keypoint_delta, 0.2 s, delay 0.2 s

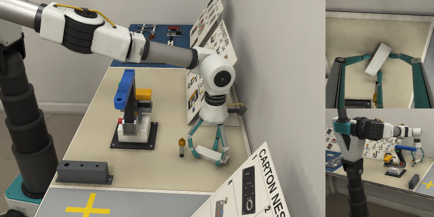R 141 672 756, 0 100 0, -53 0 -85, 66, tips 0 -39 199, 34 20 200, -34 20 200. Base. Camera 686, -1 55 84, 100 1 0

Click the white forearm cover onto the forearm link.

R499502499503501504498501496t500500500i500500500m499500500 B500500500
